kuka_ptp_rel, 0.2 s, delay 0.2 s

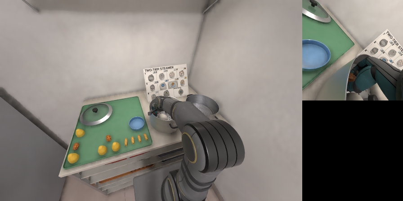R joints 5 -2 -1 124 12 21 -17, 469 -17 93, 0 0 -100, 100 2 0, 15, tips 13 20 105, 13 57 105, 6 37 56. Torso joints 436. Base. Camera 21 136 617, 73 -21 -65, -27 -96 0

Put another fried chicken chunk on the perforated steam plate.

GRIP(17.2)
SET_thumb({thumb_x -0.1, thumb_y -4.0, thumb_z 0.0})
SET_index({index_x 0.1, index_y 2.2, index_z 0.0})
